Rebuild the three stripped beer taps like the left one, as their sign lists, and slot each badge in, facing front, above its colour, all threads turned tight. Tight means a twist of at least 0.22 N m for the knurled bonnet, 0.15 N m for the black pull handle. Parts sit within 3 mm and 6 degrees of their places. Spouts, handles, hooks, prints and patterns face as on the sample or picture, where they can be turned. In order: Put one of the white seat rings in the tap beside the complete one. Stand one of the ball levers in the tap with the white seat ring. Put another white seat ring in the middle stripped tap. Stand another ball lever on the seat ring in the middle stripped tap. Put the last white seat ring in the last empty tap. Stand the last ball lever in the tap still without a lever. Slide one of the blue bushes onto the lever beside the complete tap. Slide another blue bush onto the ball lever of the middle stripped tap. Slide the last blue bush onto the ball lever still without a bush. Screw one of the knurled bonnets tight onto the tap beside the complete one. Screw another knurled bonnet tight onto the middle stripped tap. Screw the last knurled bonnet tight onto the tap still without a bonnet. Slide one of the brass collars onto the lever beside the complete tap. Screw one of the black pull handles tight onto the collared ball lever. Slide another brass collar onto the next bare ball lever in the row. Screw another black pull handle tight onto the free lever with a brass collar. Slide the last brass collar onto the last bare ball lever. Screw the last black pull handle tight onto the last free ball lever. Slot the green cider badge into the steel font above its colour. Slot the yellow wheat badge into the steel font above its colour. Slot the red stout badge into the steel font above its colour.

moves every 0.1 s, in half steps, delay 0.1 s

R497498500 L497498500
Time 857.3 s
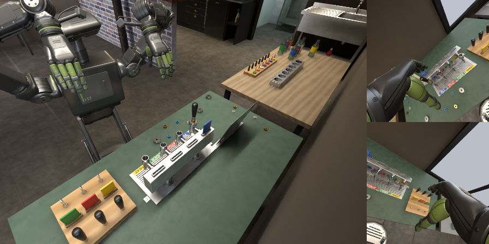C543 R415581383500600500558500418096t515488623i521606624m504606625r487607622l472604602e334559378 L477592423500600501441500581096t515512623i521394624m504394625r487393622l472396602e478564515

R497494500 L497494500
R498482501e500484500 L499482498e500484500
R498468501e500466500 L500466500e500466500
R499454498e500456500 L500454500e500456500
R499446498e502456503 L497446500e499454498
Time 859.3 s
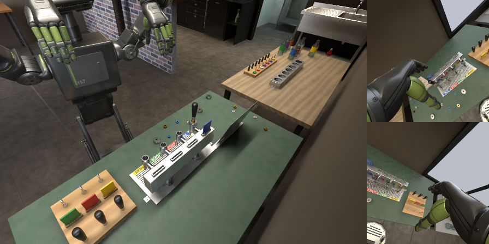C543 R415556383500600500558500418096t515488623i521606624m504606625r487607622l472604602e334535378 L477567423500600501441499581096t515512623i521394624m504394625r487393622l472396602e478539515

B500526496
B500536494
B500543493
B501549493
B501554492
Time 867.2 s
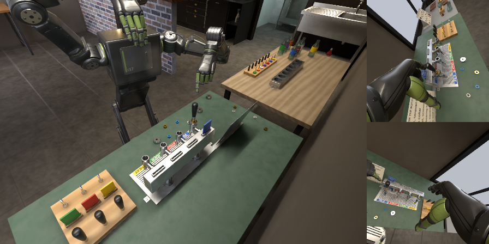C543 R462556415500600500552500414096t515488623i521606624m504606625r487607622l472604602e380535416 L525617440500600500535500594071t515512623i515395624m506457574r490460566l479461560e561612516

L490554513t500488501i500515496
L490568516500504500500t500490498i501513484
L489578519t500491493i501511485
L486584518499504498500t500488485i501510489
L485586520t501490485i501509497
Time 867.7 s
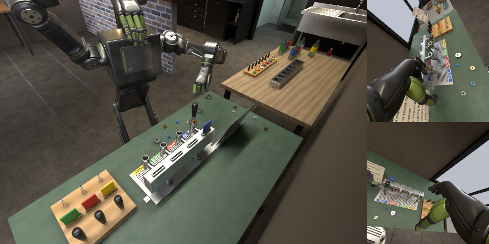C543 R462556415500600500552500414096t515488623i521606624m504606625r487607622l472604602e380535416 L523635444500600500537500593038t516492620i516423609m506457574r490460566l479461560e560618526

L485586520500504500500t501489489i501505500
L486584518t500495498i500501500
L486584518500504500500t500493498i501507497m500500498r500500498l500499498
L486582518t500496499i500501500m500499500r499500500l500500499
L488580520499504498500r500500501
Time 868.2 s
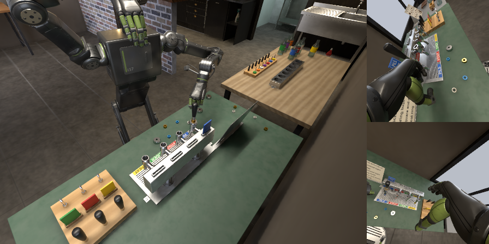C543 R462556415500600500552500414096t515488623i521606624m504606625r487607622l472604602e380535416 L519659449500600500541500591019t516479607i517432606m506457573r490460565l479461559e556623539

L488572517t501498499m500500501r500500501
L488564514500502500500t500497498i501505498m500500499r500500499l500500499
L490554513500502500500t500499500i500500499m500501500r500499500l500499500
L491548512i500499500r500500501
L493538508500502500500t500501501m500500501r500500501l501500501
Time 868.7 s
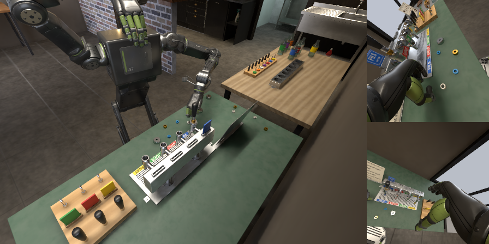C543 R462556415500600500552500414096t515488623i521606624m504606625r487607622l472604602e380535416 L517678453500600500543500590016t517475606i517432607m506457574r490460566l478461559e553626545

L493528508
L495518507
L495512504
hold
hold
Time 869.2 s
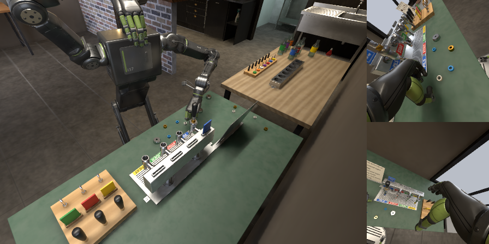C543 R462556415500600500552500414096t515488623i521606624m504606625r487607622l472604602e380535416 L516684455499600500544500590017t517476606i517430607m506457575r490460566l479461560e552628546

hold
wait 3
L485506497499508498500
L469516493499514498500
L459522489502518499500
L453524489500520500500
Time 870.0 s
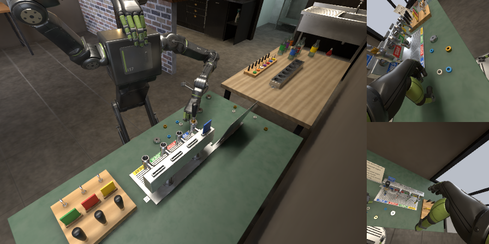C543 R462556415500600500552500414096t515488623i521606624m504606625r487607622l472604602e380535416 L512687454500600500550500587017t517476606i517430607m506457575r490460566l479461560e551633542

L457524491500520500500
L465524492500516500500
L478528494500510500500
L487532500t501495500i500504501
L496528501
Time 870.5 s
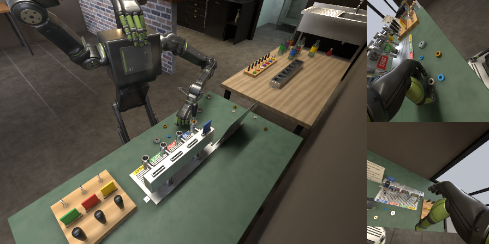C543 R462556415500600500552500414096t515488623i521606624m504606625r487607622l472604602e380535416 L503694451500600500562500579017t517476606i517430607m506456575r490460566l479461560e548639538

L497520500i501505500
Lt500498500i501506500
hold
L498502504t500498500i500504500
Lt500497500i500505500
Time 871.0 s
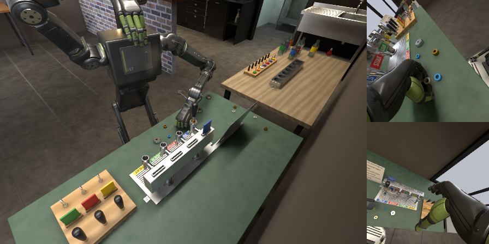C543 R462556415500600500552500414096t515488623i521606624m504606625r487607622l472604602e380535416 L503698451500600500562500579009t517471606i518438608m506457575r490460566l479461560e547641537

Lt500501500i500501500
Lt500499499i500502499m500500498r500500499l500500499
Lt501496498i501504498m500500497r500500497l500500497
Lt501495498i501505498m500500497
Lt501495498i501506498m500500497r500500497l501500497
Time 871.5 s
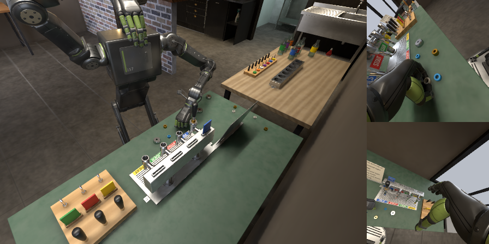C543 R462556415500600500552500414096t515488623i521606624m504606625r487607622l472604602e380535416 L503698451500600500562500579006t518469606i518439607m506456572r490460564l479461558e547641537

Li501507498m500500497r500500497
L500498503m500500497r500500497l501499498
L498484501502498499500m500500497r500500497l500500498
L496466498500494500500
L489452483500488500500t499496498m500500497r500499497l500500498
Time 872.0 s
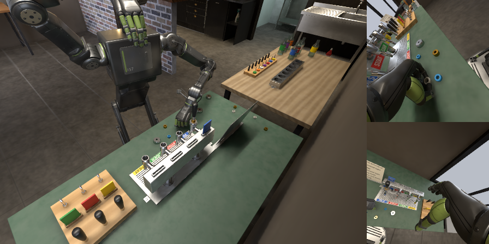C543 R462556415500600500552500414096t515488623i521606624m504606625r487607622l472604602e380535416 L502695451500600500560500580005t518468606i518439608m506456567r490460560l479461554e548641537

L480448468500482500500
L467448452500476500500m500500497r500499498l500499498
L460446440500472500500
L460442430500472500500m500499498r499499499l500499499
L464440424500472500500
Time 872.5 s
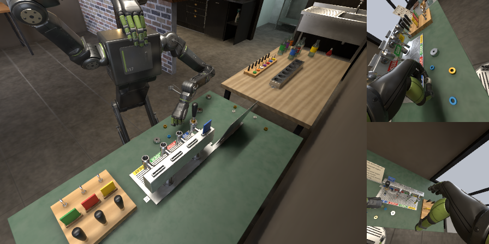C543 R462556415500600500552500414096t515488623i521606624m504606625r487607622l472604602e380535416 L495682439500600500544500590005t518468606i518439608m506456564r490459557l479460552e545647526

L470438422500472500500
L476436424500470500500r500499499l500499499
L484432424500468500500
L490430426500468500500
L494434431500470500500
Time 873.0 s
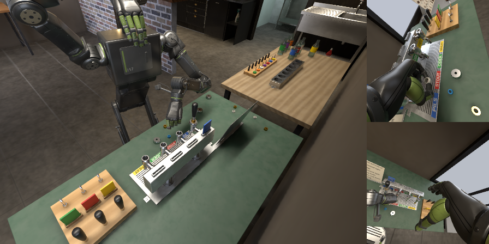C543 R462556415500600500552500414096t515488623i521606624m504606625r487607622l472604602e380535416 L489665417499600500516500599006t518468606i518439608m506455563r490458556l478458551e536651497

L498438436500472500500
L504446446499474498500
L508454455499474498500
L519462462500478500500
L530468467500484500500
